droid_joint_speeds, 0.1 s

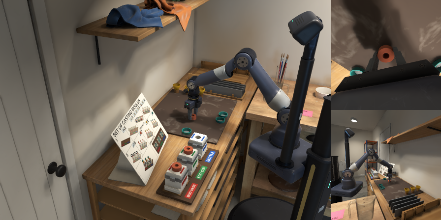R joints -27 50 69 0 60 16, 540 248 44, 0 0 -100, 21 -98 1, 43. Torso joints 511. Base. Camera -743 1324 1050, 72 -49 -50, -57 -82 -1

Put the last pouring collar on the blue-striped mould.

[-0.26, -0.36, 0.19, 0.00, 0.17, 0.12, 0.70, 0.000, 0.000, 0.000, 0.00]
